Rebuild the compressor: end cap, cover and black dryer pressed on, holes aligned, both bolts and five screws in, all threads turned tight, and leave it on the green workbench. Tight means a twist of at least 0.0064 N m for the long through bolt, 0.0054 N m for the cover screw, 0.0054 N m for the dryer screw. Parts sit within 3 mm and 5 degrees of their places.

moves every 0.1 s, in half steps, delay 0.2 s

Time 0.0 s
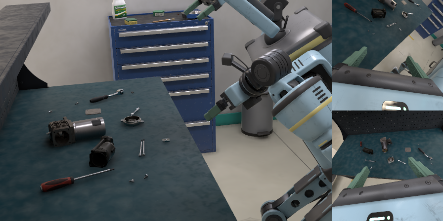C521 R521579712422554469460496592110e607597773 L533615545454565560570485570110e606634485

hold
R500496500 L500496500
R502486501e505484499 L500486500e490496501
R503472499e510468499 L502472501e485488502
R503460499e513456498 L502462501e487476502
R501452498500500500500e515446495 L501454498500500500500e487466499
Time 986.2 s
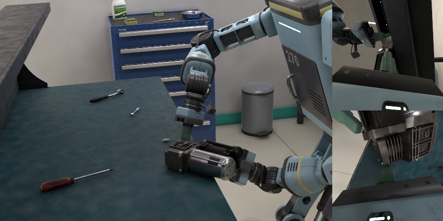C521 R507672613475591466448458426000e533608706 L532677608410457507461574445000e631661560

L493502496
L490508489
L488512486
L488514486
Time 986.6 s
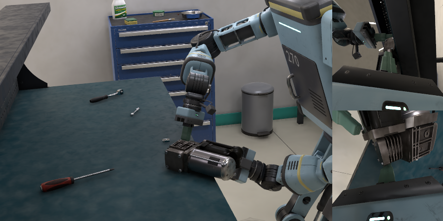C521 R507672613475591466448458426000e533608706 L532676609410457507461574445000e631661560

R500500500 L492510490
L499502497
L506492506
R501500498 L511482513
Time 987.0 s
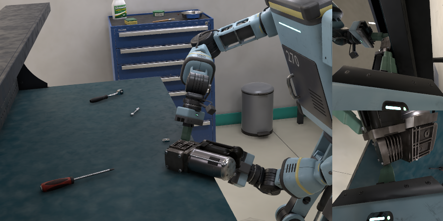C521 R507672613475591466448458426000e533608706 L531679607410457507460573445000e629661559

L507484511
L498494503
L491502495
L489508491
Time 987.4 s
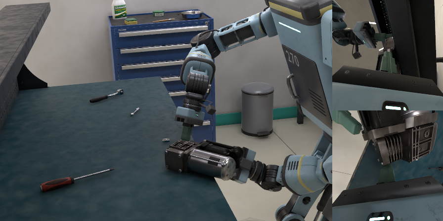C521 R507672613475591466448458426000e533608706 L532676609410457507461574445000e631661560

L487514487
L487514487
R502500501 L493510489
L499504495
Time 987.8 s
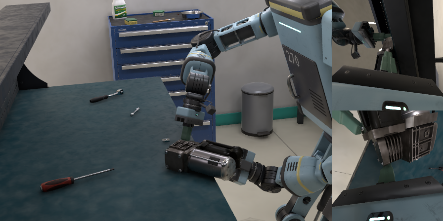C521 R507672613475591466448458426000e533608706 L532677608410457507461573445000e630661560

L506492506
L511482513
L506484513
R501500498 L497494505
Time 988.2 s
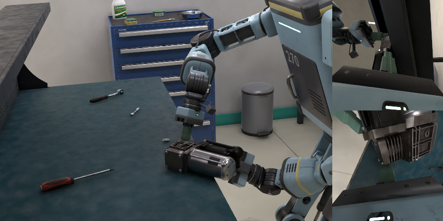C521 R507672613475591466448458426000e533608706 L532677608410457507461574445000e631661560

L493502496
L491508492
L487514487
L488514486
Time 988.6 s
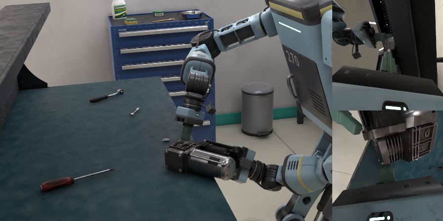C521 R507672613475591466448458426000e533608706 L532676609410457507461574445000e631661560

L493508491
L502504497
L506492506
L511482513
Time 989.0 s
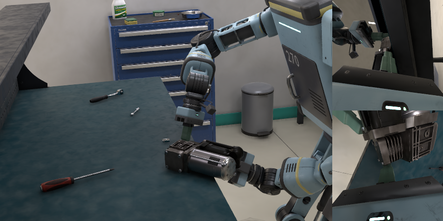C521 R507672613475591466448458426000e533608706 L531678607410457507461573445000e629661560

R500500500 L506484513e505500496
L498494503e494500494
R501500498 L491502495e492500498
L490510489
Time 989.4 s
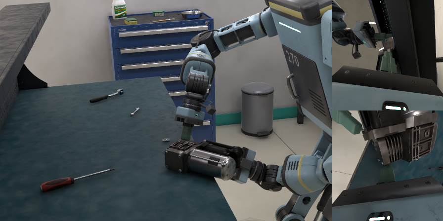C521 R507672613475591466448458426000e533608706 L532676609410457507461574445000e630661559

L488514486
L487512487
L489506491
L492502493
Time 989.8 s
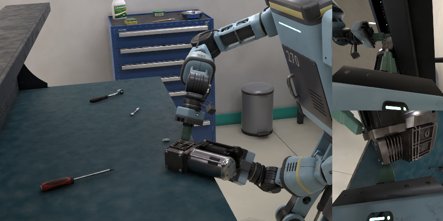C521 R507672613475591466448458426000e533608706 L531678608410457507461573445000e629661559

hold
hold
hold
hold
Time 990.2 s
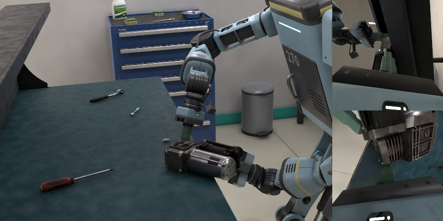C521 R507672613475591466448458426000e533608706 L531678607410457508460573445000e628661559

L497502493
L500504493500498500515
L504498498
L509492508
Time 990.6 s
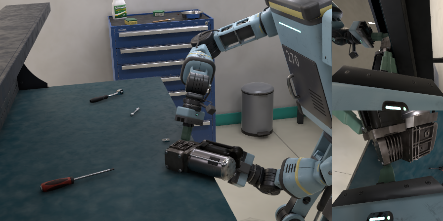C521 R507672613475591466448458426000e533608706 L531679607410457507460573445000e628661559

R500500500 L508494507
hold
R501500498
hold
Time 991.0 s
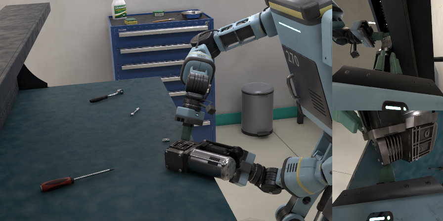C521 R507672613475591466448458426000e533608706 L532678607410457507461573444015e630661559

hold
L502498501498502499485
L501496503
L503494507
L504490509
L499490506
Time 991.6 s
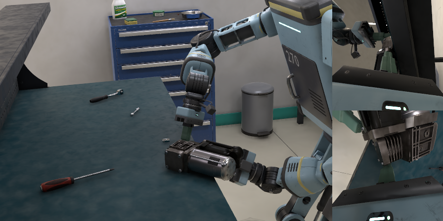C521 R507672613475591466448458426000e533608706 L532677608410457508461573444000e631661559

L493494500
L491502495
L489508491
L487514487
